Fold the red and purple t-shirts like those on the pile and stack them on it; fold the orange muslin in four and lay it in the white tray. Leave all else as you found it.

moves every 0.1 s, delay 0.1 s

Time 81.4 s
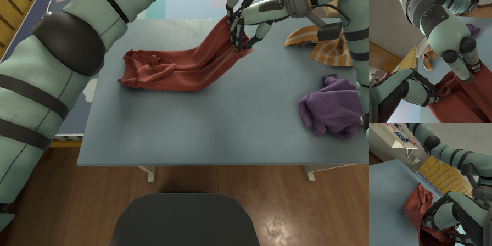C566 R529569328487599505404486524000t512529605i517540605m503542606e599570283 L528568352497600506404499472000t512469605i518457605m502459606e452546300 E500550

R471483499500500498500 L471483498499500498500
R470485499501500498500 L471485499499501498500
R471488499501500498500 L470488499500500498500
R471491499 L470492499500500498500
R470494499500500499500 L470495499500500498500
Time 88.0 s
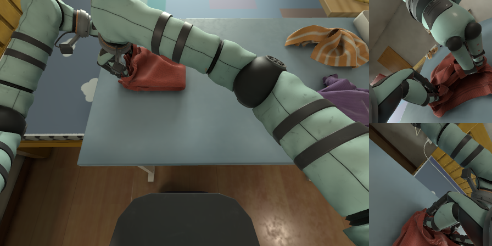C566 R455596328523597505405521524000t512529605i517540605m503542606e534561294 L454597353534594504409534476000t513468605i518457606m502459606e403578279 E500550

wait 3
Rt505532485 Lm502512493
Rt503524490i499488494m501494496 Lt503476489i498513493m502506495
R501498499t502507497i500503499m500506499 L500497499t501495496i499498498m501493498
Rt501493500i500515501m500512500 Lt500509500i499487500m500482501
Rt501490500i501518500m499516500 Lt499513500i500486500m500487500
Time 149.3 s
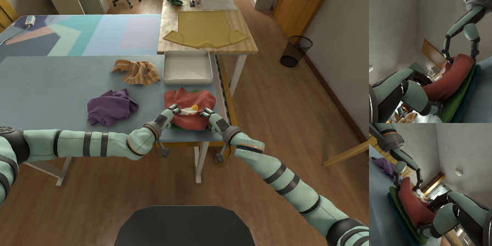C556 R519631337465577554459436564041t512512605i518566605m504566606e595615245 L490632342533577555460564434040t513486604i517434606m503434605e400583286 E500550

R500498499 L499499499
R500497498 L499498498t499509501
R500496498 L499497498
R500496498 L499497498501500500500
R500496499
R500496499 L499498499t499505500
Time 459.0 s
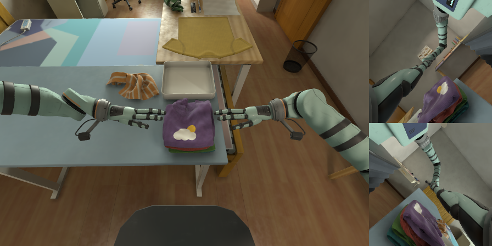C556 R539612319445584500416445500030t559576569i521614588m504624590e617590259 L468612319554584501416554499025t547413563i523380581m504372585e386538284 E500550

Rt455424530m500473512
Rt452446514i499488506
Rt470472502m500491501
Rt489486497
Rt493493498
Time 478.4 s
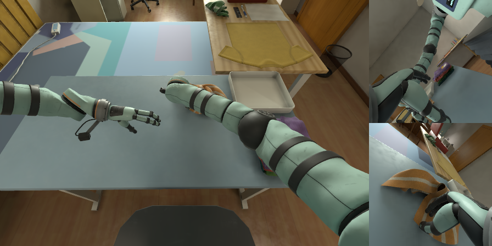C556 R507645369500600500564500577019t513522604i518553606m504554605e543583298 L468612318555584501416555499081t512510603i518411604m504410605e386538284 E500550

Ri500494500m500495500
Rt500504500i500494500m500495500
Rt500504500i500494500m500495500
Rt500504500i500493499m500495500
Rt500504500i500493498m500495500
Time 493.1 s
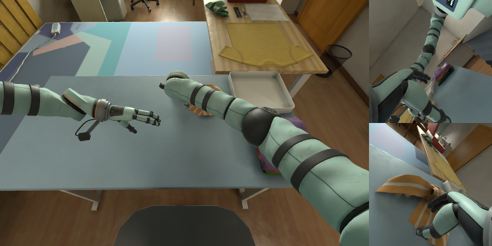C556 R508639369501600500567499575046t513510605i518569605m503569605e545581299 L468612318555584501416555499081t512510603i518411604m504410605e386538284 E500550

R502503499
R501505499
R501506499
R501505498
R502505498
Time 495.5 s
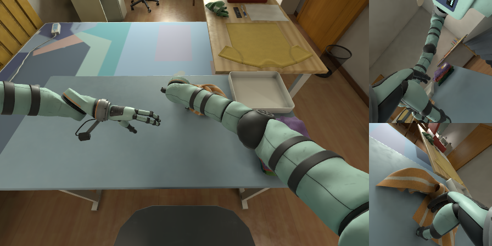C556 R508645369501600500566499575046t512510605i518568605m503569605e542582298 L468612319555584501416555499081t512510603i518411604m504410605e386538284 E500550

Rt501500500
hold
Ri500500501
hold
hold
Rm501500500
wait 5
Ri500501499
hold
hold
Rm499499500
Ri500500501
hold
Rm500500501
Rt500501500i500499500
hold
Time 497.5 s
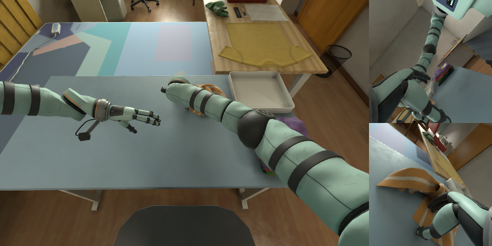C556 R508645369501600500566499575046t513510605i518569605m503568605e543582298 L468612319555584501416555499081t512510603i518411604m504410605e386538284 E500550

Rm500499500
Rt500507500i500493500m500493500
R502501499t500511500i500489500m500490500
R503501500t500506500i500496500m500498500
Rt501516497i500490498m500496499
R503501499t502526492i499483495m500492497
R503501500t503529490i499481495m500489497
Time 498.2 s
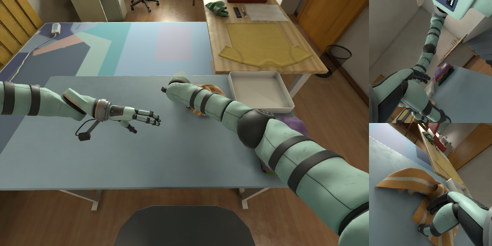C556 R508645370500600500566500575027t513521604i518559605m503561605e542582298 L468612319555584501416555499081t512510603i518411604m504410605e386538284 E500550

R503500500t502521492i499486496m500490498
R502499499t501508498i500494499
R502499499t500502500i500496500m500497501
Rt500499502i501498501m500499501
Rt499496502i500500501
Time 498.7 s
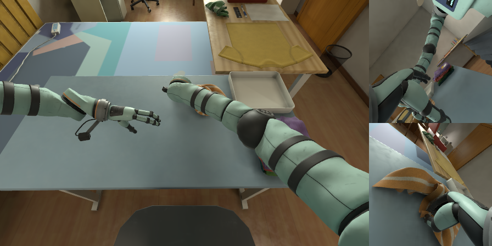C556 R509645370500600500566500575000t514537600i517548603m503551603e542582298 L468612318555584501416555499081t512510603i518411604m504410605e386538284 E500550

Rt499495503m500500501
Rt499495502i500501501
Rt500496502i500502501
Rt500497501i501503501
Rt500497501
hold
Rt500496501i500503501
hold
Rm500501501
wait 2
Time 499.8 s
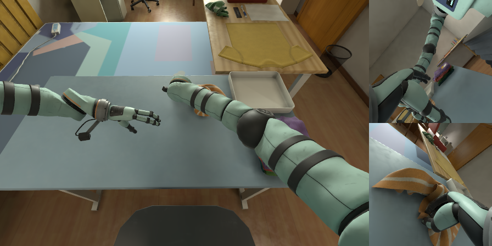C556 R509645371500600500566500575007t513530604i517549604m503551604e542582298 L468612319555584501416555499081t512510603i518411604m504410605e386538284 E500550

Rt500497501i500503501
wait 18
Rt500499501i500501501m500500501
Rt501508497i500496499m500497499
R502500498t502517493i500489496m501494498
Rt503525488i499484493m501491496
hold
hold
Rm500493497
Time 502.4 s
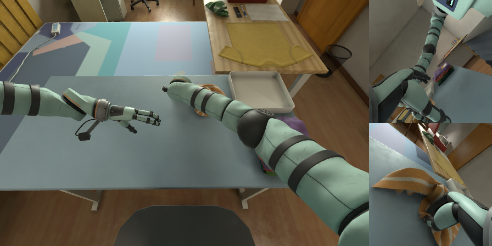C556 R509645370500600500566500575000t512536602i514546603m504547604e542582298 L468612318555584501416555499081t512510603i518411604m504410605e386538284 E500550

R501499498i503486494
hold
Rt504521489i502485493m500492497
Ri498485493
hold
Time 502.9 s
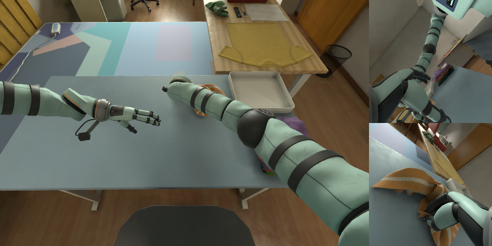C556 R509645370500600500566500575000t512536602i516546604m504547604e542582298 L468612318555584501416555499081t512510603i518411604m504410605e386538284 E500550

hold
hold
R501497497500499501500t505522489
R501494496500498501500
R500490495500496500500
R500486493500494500500i502484493m500492496
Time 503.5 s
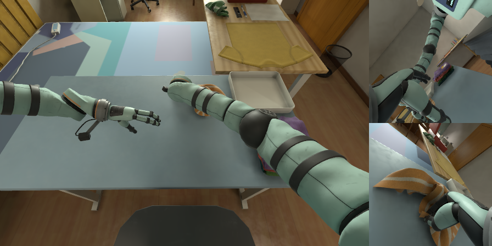C556 R509644370500600500565500576000t511536602i514546604m504547604e546582298 L468612318555584501416555499081t512510603i518411604m504410605e386538284 E500550

R500486491500492500500e519500503
R501488491500491500500
R502491491500489500500t503523488m501491496
R503493490500488500500
R505494489499487500500
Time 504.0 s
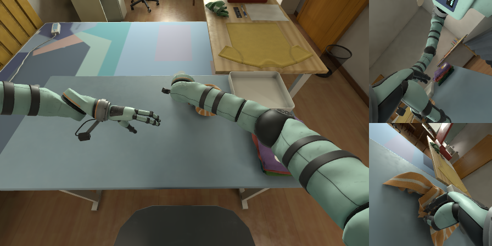C556 R509638366500600501550499586000t513536602i521545604m504547604e558584299 L468612318555584501416555499081t512510603i518411604m504410605e386538284 E500550

R506494489499487500500
R507495489500487500500
R507496489500487501500
R508496489500486500500
R508497490499486500500
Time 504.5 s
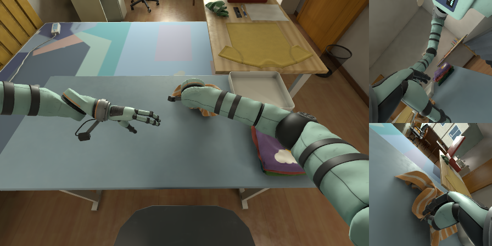C556 R512636360500600501527499596000t512537602i521543604m505547604e571585298 L468612318555584501416555499081t512510603i518411604m504410605e386538284 E500550

R506497491499487500500m499491496
R506497492500487500500e518494499
R506497493500487501500
R506497493499487501500
R506498492499487500500t505521489i496488494
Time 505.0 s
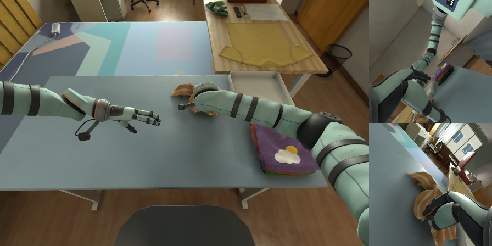C556 R515635356500600500502500600000t511538602i521542603m503547604e582582296 L468612318555584501416555499081t512510603i518411604m504410605e386538284 E500550

R507498493500487500500
R507498493500487500500
R506498493500487500500t507521489i500486493
R506498494500487501500m502489495
R506498495500487501500
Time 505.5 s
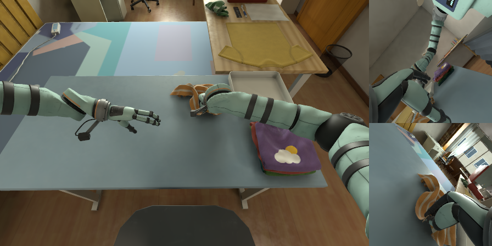C556 R518635353500600500477500597000t508538602i516543604m502548605e590580294 L468612318555584501416555499081t512510603i518411604m504410605e386538284 E500550

R506498495500488500500i500486493
R505498495500490500500t508522489
R504498497500492500500
R503499498500495500500
R502499498499498500500
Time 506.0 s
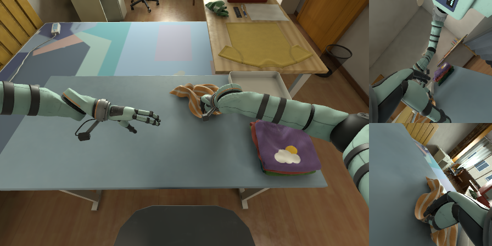C556 R521635351500600501459499591000t509538602i518542604m503548606e594578293 L468612318555584501416555499081t512510603i518411604m504410605e386538284 E500550

Rm501488494
hold
hold
hold
hold
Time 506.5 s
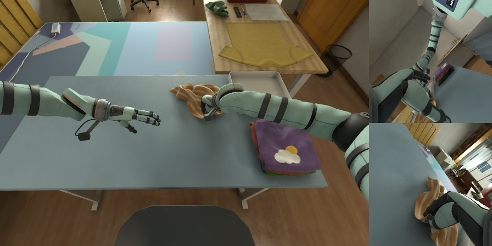C556 R521635351500600500458500591000t509538602i518542604m503548606e595577293 L468612318555584501416555499081t512510603i518411604m504410605e386538284 E500550

R499498500
hold
R500499499
hold
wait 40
R501498496501498500500
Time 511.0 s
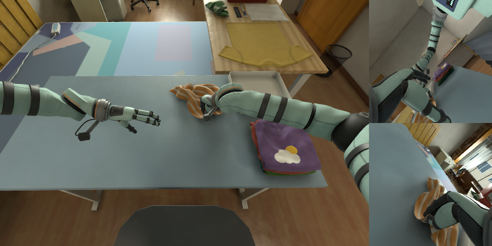C556 R521635351500600500458500591000t509538602i518542604m503548606e594578293 L468612318555584501416555499081t512510603i518411604m504410605e386538284 E500550

R501498493
R502499490500497500500
R502499488499495500500
R503499485500494500500
R503498483500494500500e510496495
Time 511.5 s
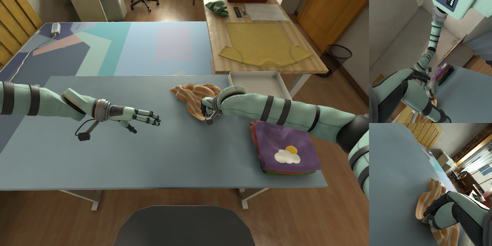C556 R521635346500600500452500588000t509538602i518542604m503548606e598577291 L468612318555584501416555499081t512510603i518411604m504410605e386538284 E500550

R503498482500494500500e510495496
R503499482500494500500
R503499483499494500500
R503498483499493500500
R504499483500493500500i498486493
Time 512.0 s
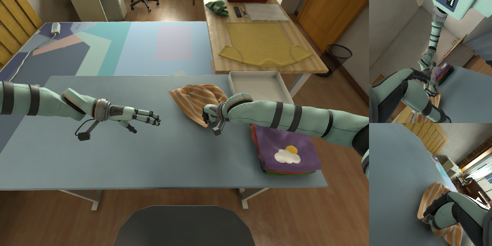C556 R523634337500600500442500582000t509538602i518542604m503548606e603575288 L468611318555584501416555499081t512510603i518411604m504410605e386538284 E500550

R503499482500494500500
R503499482499494500500t507522488
R503499483499493500500
R503499483500493500500
R502498482500494501500
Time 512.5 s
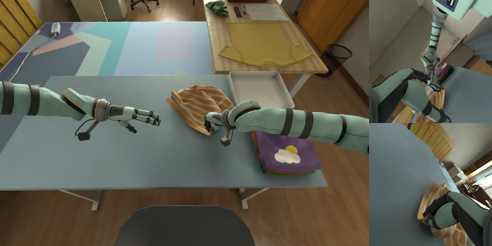C556 R524635328500600500432500574000t509538602i519541604m503548606e608574284 L468611318555584501416555499081t512510603i518411604m504410605e386538284 E500550

R503499484500495500500
R502499487500495500500
R502498490500496500500
R501499492499497500500
hold
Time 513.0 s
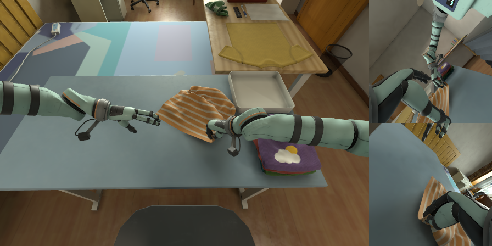C556 R526634321500600500426500567000t509538602i519541604m503548606e611573282 L468611318555584501416555499081t512510603i518411604m504410605e386538284 E500550

hold
R500498499
hold
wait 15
L501499500
L504500505502497501500
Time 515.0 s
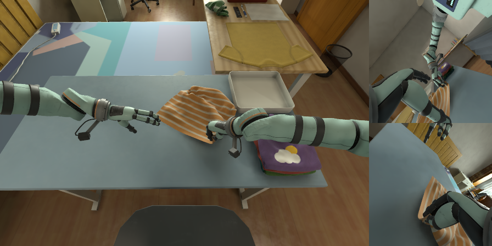C556 R525635321500600500426500567000t509538602i519541604m503548606e611573282 L468611319555584501416555499081t512510603i518411604m504410605e386538284 E500550

L510503514503494502500
L515505522504491504500
L519505530505487505500e506517507
L521505536505482506500
L520505539504478506500
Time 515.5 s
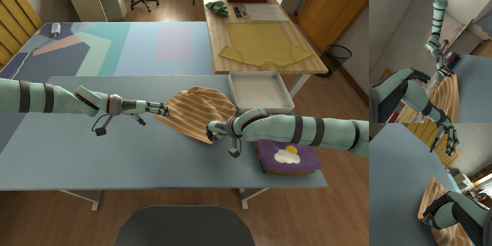C556 R525635321500600500426500567000t509538602i519541604m503548606e611573282 L476615333546587517414548485081t513510603i518411604m504410605e390545288 E500550

L518505539502476507500
L513505539500473508500
L506505534496472508500e509537503
L499506527493472508500e510538501
L494507519490473508500e510537499
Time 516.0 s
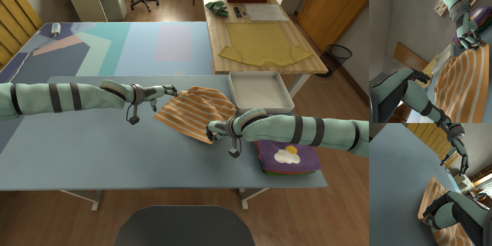C556 R525635321500600499426500567000t509538602i519541604m503548606e611573282 L481619353521594528424534444081t513510603i518411604m504410605e395561291 E500550

R500498499501500500500 L490508511487475507500e511535497
L486509504486479507500e510532495
L485508499487483506500e509528495
L486508495488487505500e508523495
L488506494489490504500e507518496
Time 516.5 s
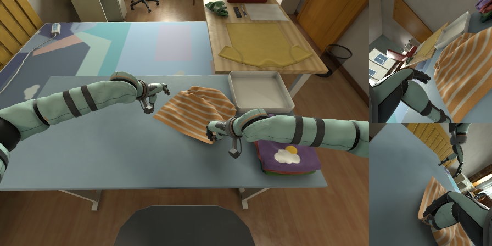C556 R525635321500600500426500567000t509538602i519541604m503548606e611573282 L473625355503600507448508415081t513510603i518411604m504410605e399576289 E500550

L492503494493493503500e506512497
L496502496496497502500e504507499
hold
hold
hold
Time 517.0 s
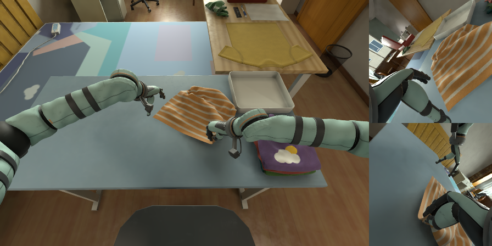C556 R525635321500600500426500567000t509538602i519541604m503548606e611573282 L471626353500600500453500412081t513510603i518411604m504410605e401580288 E500550

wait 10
L500499499t500491501i500509501m500504500
L500501499t500485501i500514501m500510500
L500504499t500485501i500515501m500512500
L500505499t500487500i500513500m500512500
L499506499t500494500i500506500m500512500
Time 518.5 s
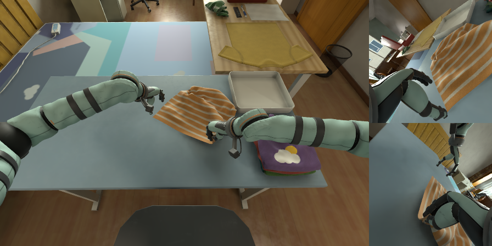C556 R525635321500600500426500567000t509538602i519541604m503548606e611573282 L471628353500600500453500412058t513495604i518427605m504422605e401581288 E500550

L499508500t500494500i500505500m500511500
L500508500t500495500i500503500m500501500
L500508499t501485499i500509500m500501500
L500508499t500499500i500501500m500501500
L500508499t501490499i500507499m500508499
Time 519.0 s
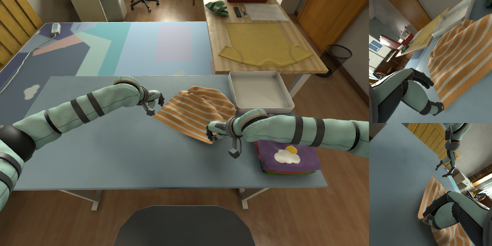C556 R525635321500600500426500567000t509538602i519541604m503548606e611573282 L471633354500600500453500412038t513483604i518436605m504430605e402583287 E500550

L500508499t500505500i500498500m500504500
L500508499501501500500
L499508499
L500508499
L500508499
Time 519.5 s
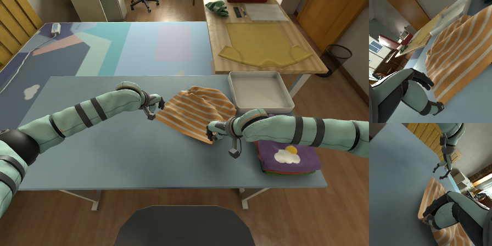C556 R525635321500600500426500567000t509538602i519541604m503548606e611573282 L471639354500600500452500412041t513487604i518434605m504434605e403586286 E500550

L500508499
L500508499
L500507499
L499506499
L500506499
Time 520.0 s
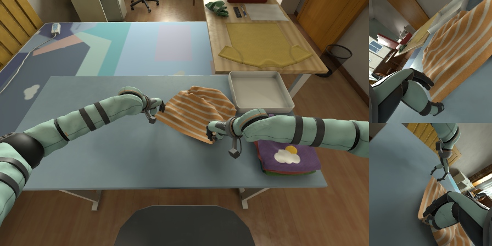C556 R525635321500600500426500567000t509538602i519541604m503548606e611573282 L471644354500600500452500412041t513488604i518434605m504434605e404588285 E500550

L500504499
L500502499
hold
Li500499500
Lm499499500
hold
Lt500497500i500502500m500502500
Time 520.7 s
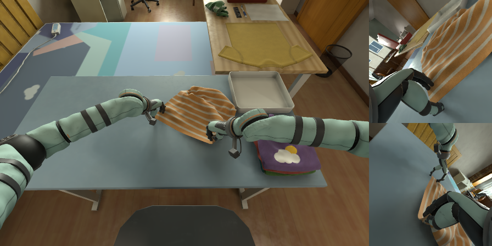C556 R525635321500600500426500567000t509538602i519541604m503548606e611573282 L471645354500600501452501412041t513487604i518434605m503434605e405589285 E500550

L500501500t500495500i500505500m500504500
L501501501
L501501501t500496500i500505500m500504500
L501501500t500496500i500505500m500504500
L501501500t500496500m500504500
L501501500i500505500m500504500
